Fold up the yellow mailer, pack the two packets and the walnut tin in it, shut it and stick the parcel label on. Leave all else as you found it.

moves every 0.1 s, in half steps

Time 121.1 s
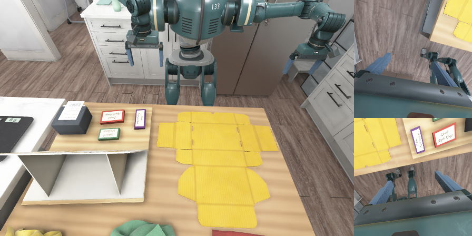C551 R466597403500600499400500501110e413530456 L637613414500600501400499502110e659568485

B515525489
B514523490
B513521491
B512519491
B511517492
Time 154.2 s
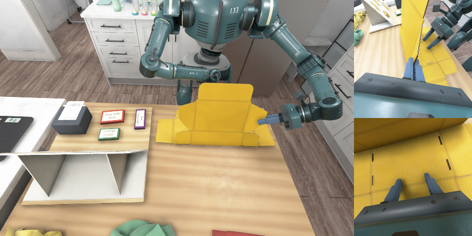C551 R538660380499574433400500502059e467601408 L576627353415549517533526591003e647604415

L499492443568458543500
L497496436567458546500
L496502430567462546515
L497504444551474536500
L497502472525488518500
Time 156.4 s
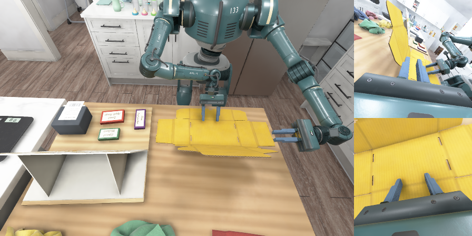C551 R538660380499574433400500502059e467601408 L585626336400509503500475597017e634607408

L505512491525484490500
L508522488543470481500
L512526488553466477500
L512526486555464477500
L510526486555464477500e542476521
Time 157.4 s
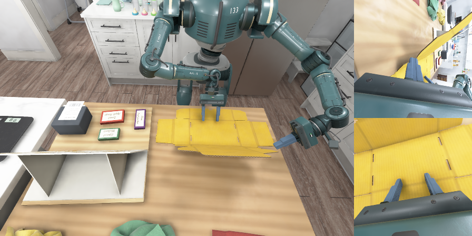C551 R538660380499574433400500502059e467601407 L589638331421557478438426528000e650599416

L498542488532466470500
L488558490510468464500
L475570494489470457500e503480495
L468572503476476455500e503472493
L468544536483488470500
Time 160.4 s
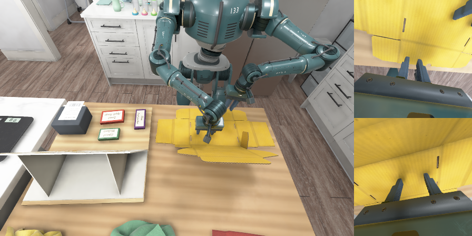C551 R529659362500597523400500503055e479594403 L560652394481598500402481503020e641588405

R498524500 L425526561500500476500e381512443
R497526505 L423548539500500478500
R497530505 L438556517501500484500
L468544505
R497530505 L494526499
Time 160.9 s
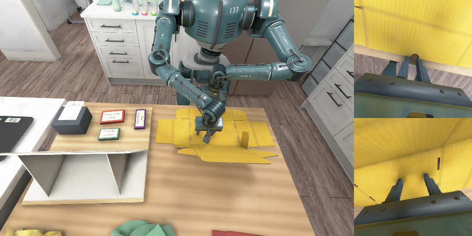C551 R529661361501598521400501503055e478595404 L541663406501600500400501503019e615594396

hold
hold
L499510492
L494506489500498500500
L495506483
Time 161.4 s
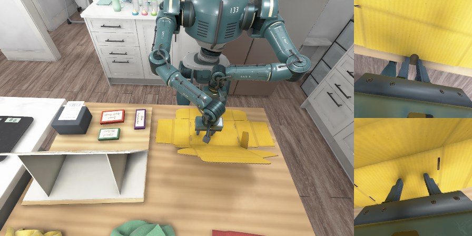C551 R529661361501598521400501503055e478595404 L541663406500600500400500503019e615595396

L494504479
L499502480
L499500480
L499492480488500502500
L498484478480500501500
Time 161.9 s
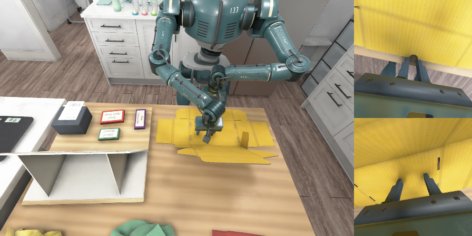C551 R529661361501598521400501503055e478595404 L541662405500600499400500503019e614594396

L498478478474498502500
L498474478470498503500
L498474476470498505500
L498474474473498511500
L499474468481498521500
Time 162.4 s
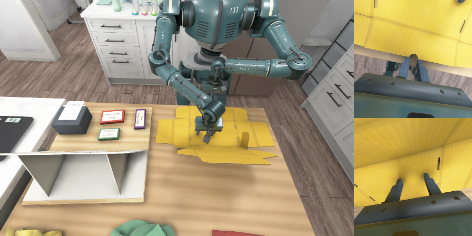C551 R529661361501598520400501503055e478595404 L541657403497597477400498502019e614591395

L500476464489500530500e561486512
L503480459494500536500
L504486453496498537480
L506492450498498537500
L508496452502500536500
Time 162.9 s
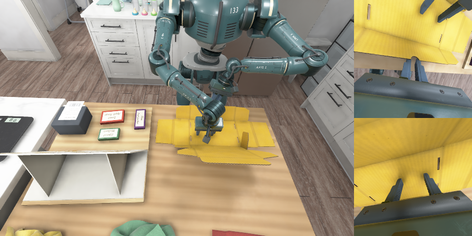C551 R529661361501598520400501503055e478595404 L540652396467591474406466503007e633591401

R495530509505500503500 L508496454506500535500
L505496455508502535500
L509504448510504533500
L507504448511506529500e532490521
L505504448507506519500e509486505
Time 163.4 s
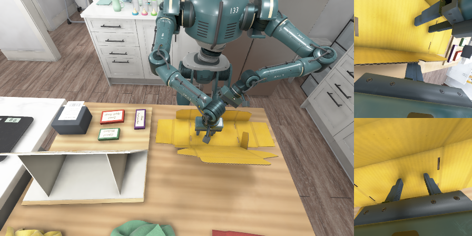C551 R529661361501598521400501503055e478595404 L541651387442579483419441502000e646592410

L502506449506504511500
L503512455505502505500
L502516463502502502500
L501514471
hold
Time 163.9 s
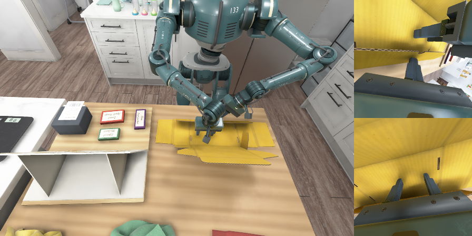C551 R529661361501598520400501503055e478595404 L541654378436576490424435502000e644591408

L502492500494496499500
L503478518492494499500
L503478544489492494500
L502486560486490488500
L501498565487490484500
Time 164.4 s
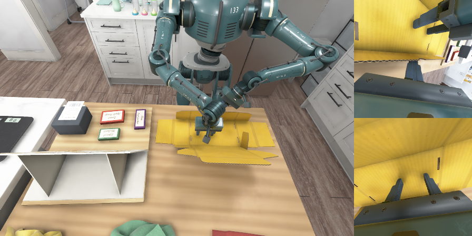C551 R529661361501598521400501503055e478595404 L541650388440578481420440503000e647591410

L499508555491492483500
L499508533494496489500
Le495498495
hold
hold
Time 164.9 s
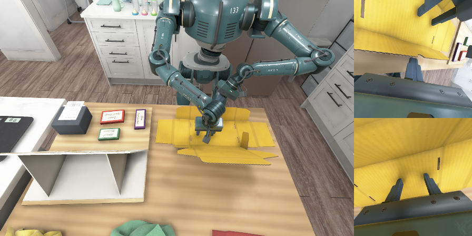C551 R529661361501598521400501503055e478595404 L542651396448581475415447503000e645594409

L537506506505502493500
L579512513508504488500
L595516510508504488500
L596516502506504489500
L594516492505504491500e559464559
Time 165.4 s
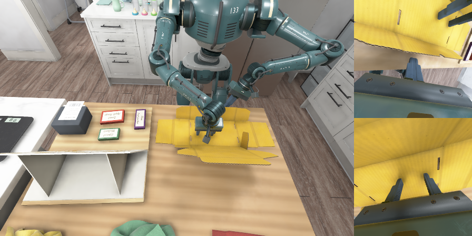C551 R529661361501598521400501503055e478595404 L560654398454587480411454502000e658588420

L595516484503502491500
L591520473
L581520464499498496500
L551508453496498499500
L517492446
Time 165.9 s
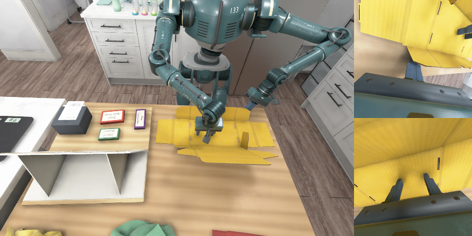C551 R529661361501598521400501503055e478595404 L582657390458588479410457503000e668582433

L494482442
L484480440504500499500
L464482443508502499500e462494442
L447488448512506498500e452492431
L437496464514508500500
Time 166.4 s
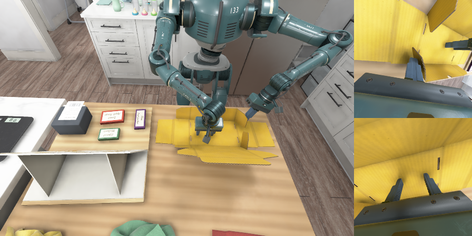C551 R529661361501598521400501503055e478595404 L575653376458589485409458503000e660581420

L436504480514506500500
L437516498514506500500
L439524510512506500500
L453526520510504500500
R497528507 L466522526508504501500
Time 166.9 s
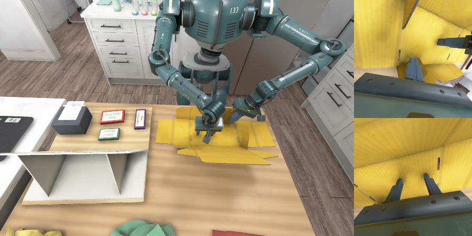C551 R529661361501598521400501503055e478595404 L559656376458591498409458503000e647585409

R499510504 L479516522506502501500
R496492499500500500460 L490510512
R482478491482502491460 L496498489501500494500e486490488
R465468484464504482460 L501486467498500490500e476478480
R444466481458504477460 L500480451500500488500e472480478
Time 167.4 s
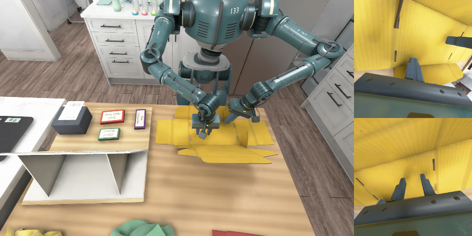C551 R525657359508599508400508504034e466594405 L556657376461592501408461503000e643584406

R432466479460506476466 L501480447500500486520
R423470478464506478500 L502486461
R416476482473506482500e402490557 L502496486499500496540
R414476482477506486500 L493506493498500488540
R415476478477506486500 L482516491494498475534
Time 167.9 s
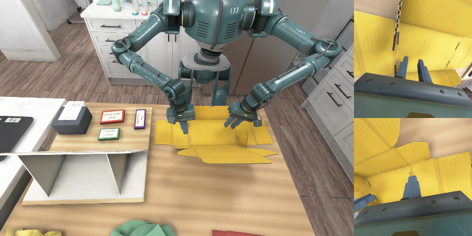C551 R504648354525594476404527504000e437591420 L556655368470595500405470503030e636581401

R423484464477506486500 L476520490492498467500
R438490444480506487500 L476522490492498467500
R461498423482506489500 L482522491493498471500
R479506412484506489500 L489522494494500477500
R508528430490504488500 L495522497496500487500e466500492
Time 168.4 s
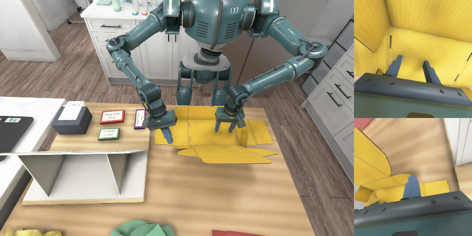C551 R490645340533585459407538503000e432594425 L551660365496600494400496503055e618580394

R535554458494502487500 L500524500e481504495
R546548506499500492500 L501522504
R538522554506498499500e486502514 L501526506
R538504579512494502500e478488516 L501528506
R542504578519492505500
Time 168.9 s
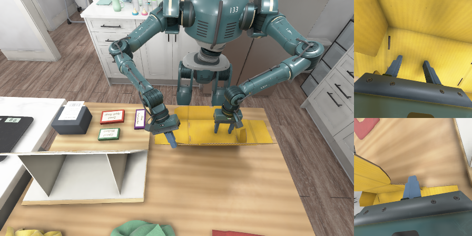C551 R494649339538581456410544503000e433596425 L550662365500600492400500503055e616580394

R554504566521490505500
R553484550518492501500 L501528506
R566492544518492499500 L501528506502500500500
R574504528514492500500
R573518512514492500500
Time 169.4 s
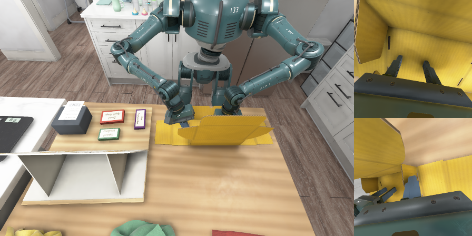C551 R511649353539588472409542503000e437596421 L550662365500600492400500503055e616580394

R564530497514494500500
R550534485511494496500
R537532478511496490500
R521524478506498489500e526510487
R510516484e515504491
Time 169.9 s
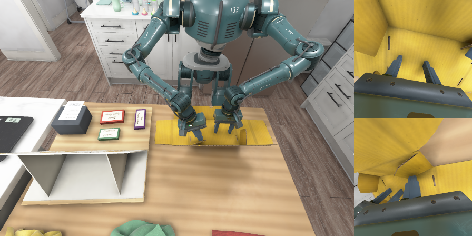C551 R523656350545588483411546503000e449600415 L550662365500600492400500503055e616580394

R500502510502498502500
R491492544505498507500 L501528506
R486486563506498509500
R487484567506498509500
R492490546505498507500
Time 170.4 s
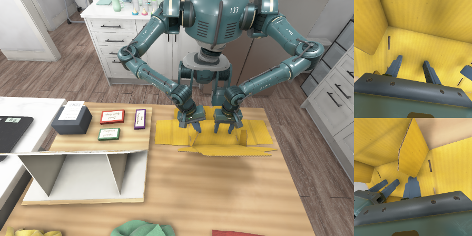C551 R522654362541590486409541503000e443598418 L550662365500600492400500503055e616580394

R495498517
hold
R500502498
hold
R502502498
